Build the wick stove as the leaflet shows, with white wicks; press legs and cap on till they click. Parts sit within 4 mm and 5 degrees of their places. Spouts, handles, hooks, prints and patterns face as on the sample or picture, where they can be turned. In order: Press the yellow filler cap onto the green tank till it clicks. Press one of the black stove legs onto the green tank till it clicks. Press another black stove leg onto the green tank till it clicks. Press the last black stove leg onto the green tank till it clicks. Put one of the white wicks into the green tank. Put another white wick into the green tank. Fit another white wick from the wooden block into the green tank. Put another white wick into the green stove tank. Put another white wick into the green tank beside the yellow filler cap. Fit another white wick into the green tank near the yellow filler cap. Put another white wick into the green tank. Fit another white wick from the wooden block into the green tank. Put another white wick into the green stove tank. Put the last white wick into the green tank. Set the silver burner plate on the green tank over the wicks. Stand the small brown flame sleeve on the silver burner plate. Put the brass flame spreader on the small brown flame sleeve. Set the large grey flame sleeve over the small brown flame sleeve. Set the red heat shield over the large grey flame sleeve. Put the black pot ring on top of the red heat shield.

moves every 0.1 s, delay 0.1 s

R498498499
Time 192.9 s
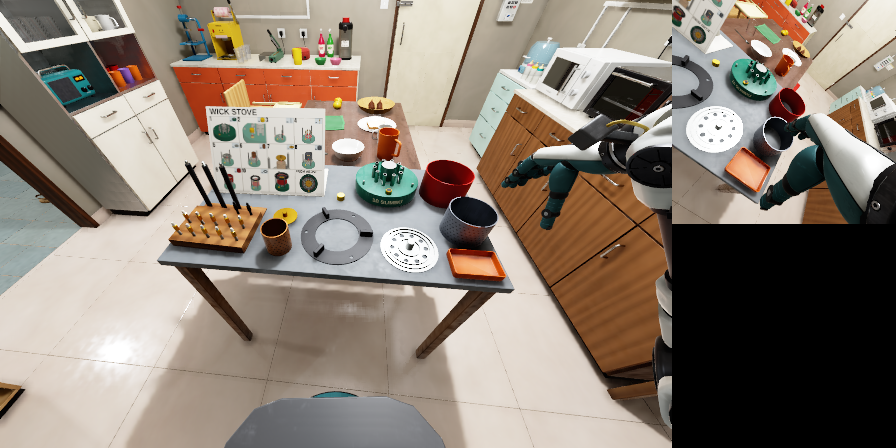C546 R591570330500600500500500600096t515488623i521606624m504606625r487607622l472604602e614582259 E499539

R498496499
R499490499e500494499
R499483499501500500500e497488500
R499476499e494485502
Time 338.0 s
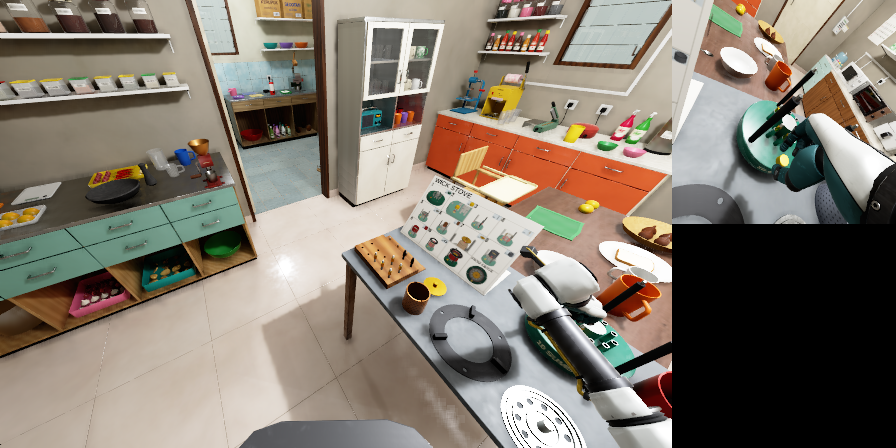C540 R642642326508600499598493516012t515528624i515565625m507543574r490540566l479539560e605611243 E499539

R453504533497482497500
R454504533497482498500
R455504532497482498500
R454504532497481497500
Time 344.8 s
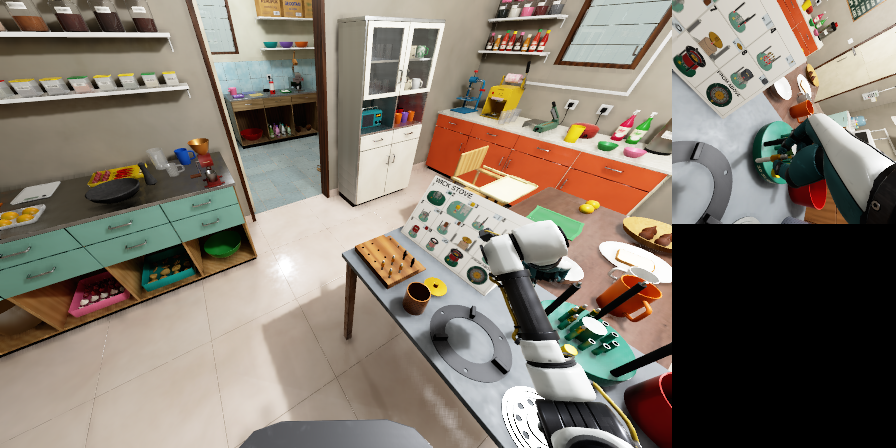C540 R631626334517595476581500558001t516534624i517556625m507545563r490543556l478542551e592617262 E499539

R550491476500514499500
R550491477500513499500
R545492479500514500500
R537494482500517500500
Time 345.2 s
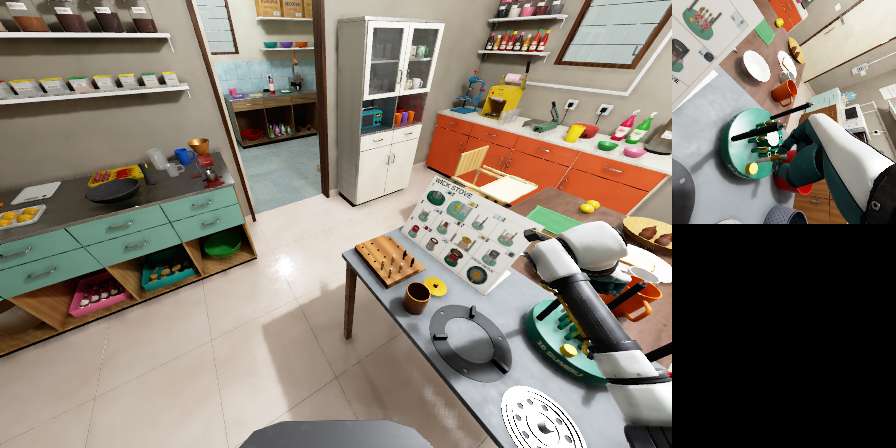C540 R651623324512595473591500541001t516534624i517556625m507545562r490543556l478542551e609603252 E499539

R532500484500516499500
R532506485500511499500
R531516485500507499500
R525529488500505500500
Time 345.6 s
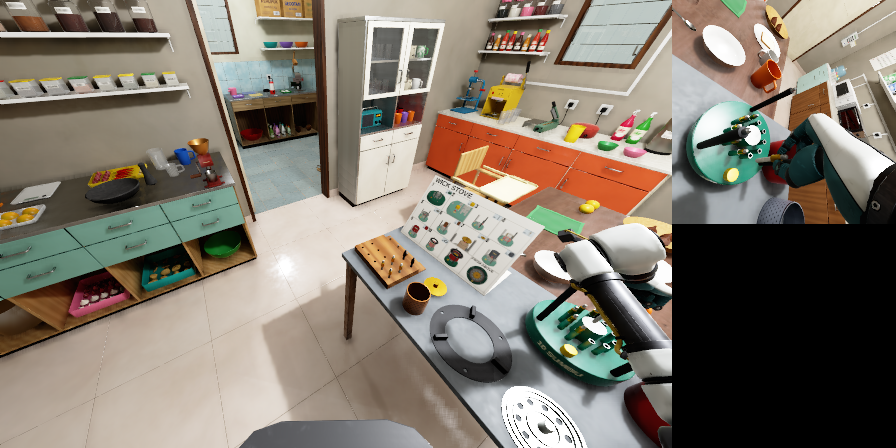C540 R666625317507595471597500523001t516534624i517556625m507545562r490543556l478542551e614597250 E499539

R515535491500504500500
R506531496
R500519499500501499500
R498508500
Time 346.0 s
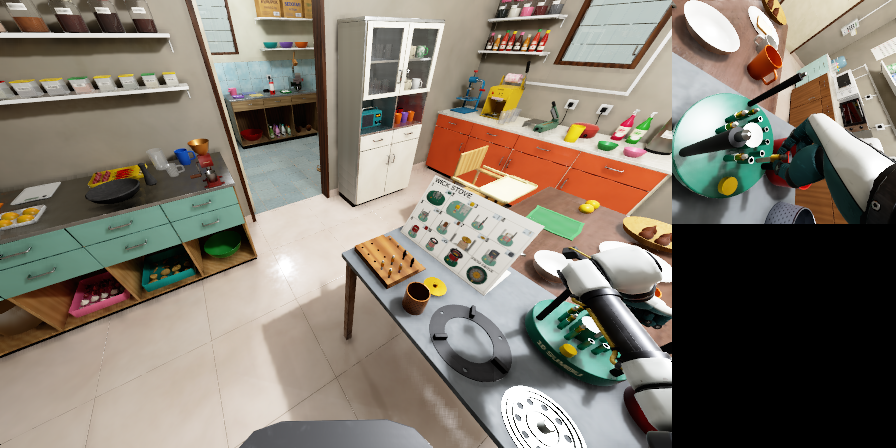C540 R671638315505595470598500518001t516534624i517556625m507545562r490543556l478542551e612600250 E499539

hold
R499498499
hold
R499499499500500499500
R498502498501500497500
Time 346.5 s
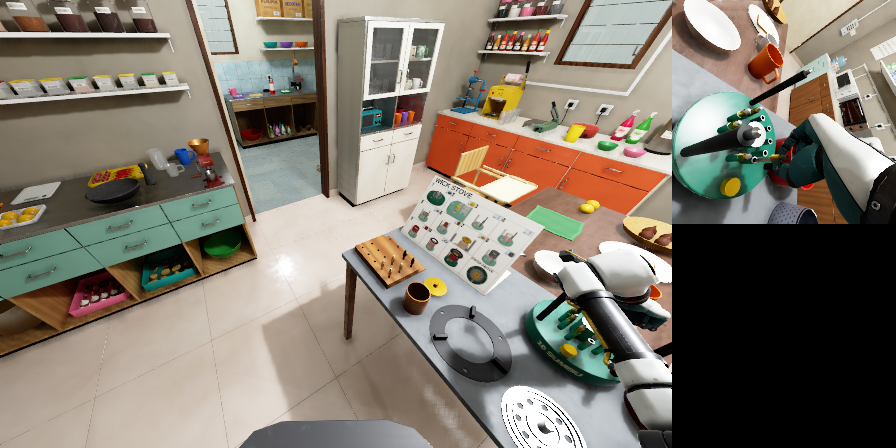C540 R671639315505595470598500518001t516534624i517556625m507545562r490543556l478542551e611601250 E499539

R497505497502500494500
R498506497
R498506498
R499503499
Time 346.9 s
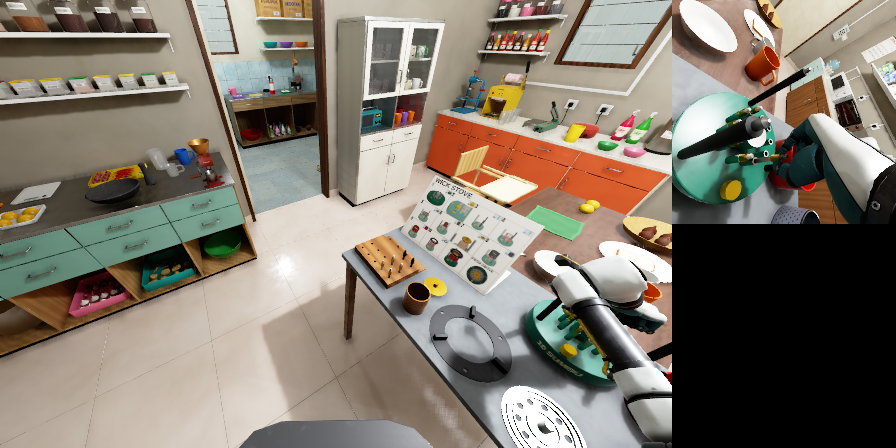C540 R671642314511595472598494518001t516534624i517556625m507545562r490543556l478542551e611603247 E499539

hold
hold
hold
hold
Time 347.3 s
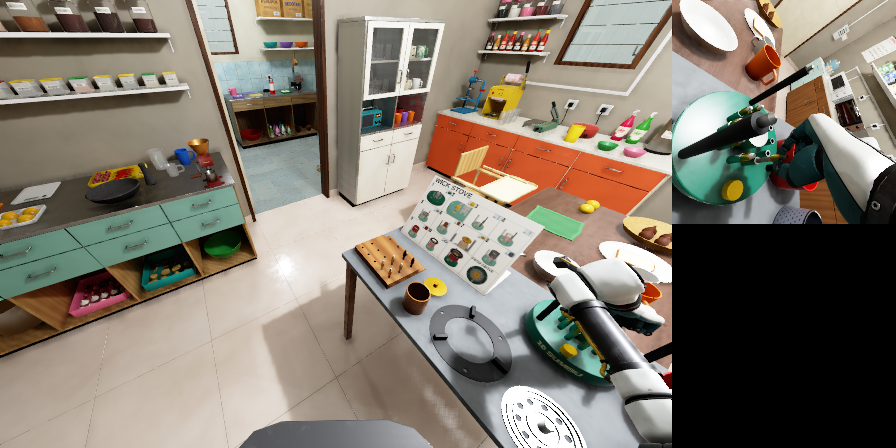C540 R671643314511595472598494518001t516534624i517556625m507545562r490543556l478542551e610603248 E499539

hold
R498498500
hold
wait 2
R499505500
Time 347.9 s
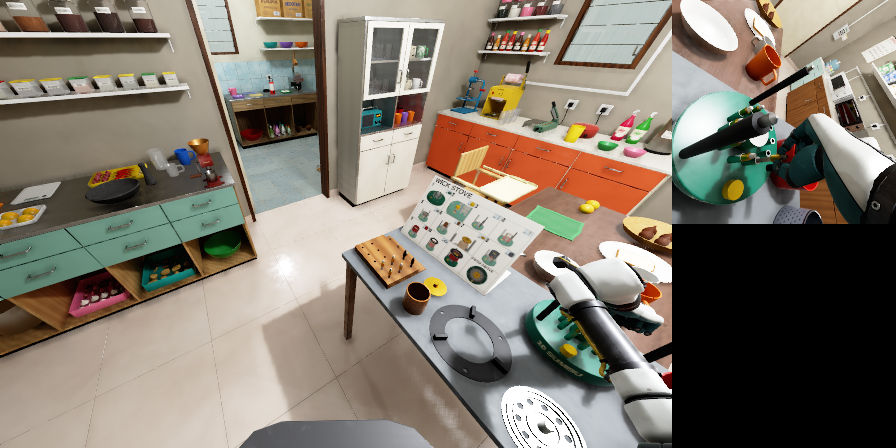C540 R671643314511595472598494518001t516534624i517556625m507545562r490543556l478542551e610603248 E499539

R499513500
R498520499
R499523499
R499523499
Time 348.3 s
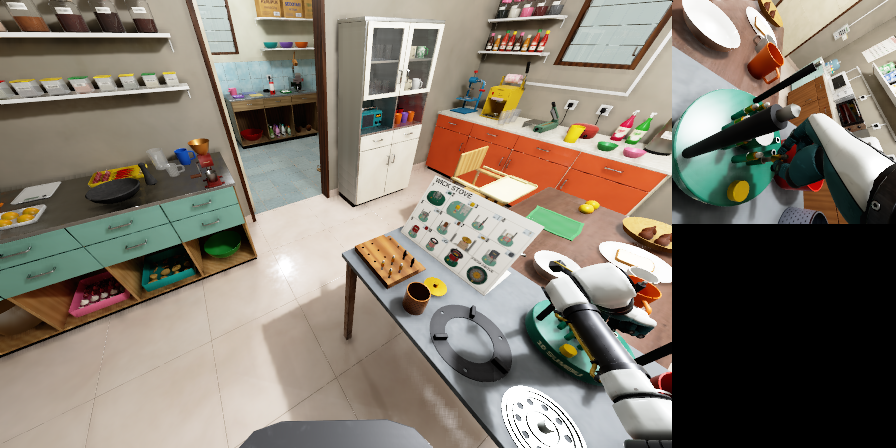C540 R671648314511595472598494518001t515534623i517556625m507545562r490543556l478542551e609606249 E499539

R499519499
R498512499
R498504499t502508498i501493498
R498500499t501503499i500498499
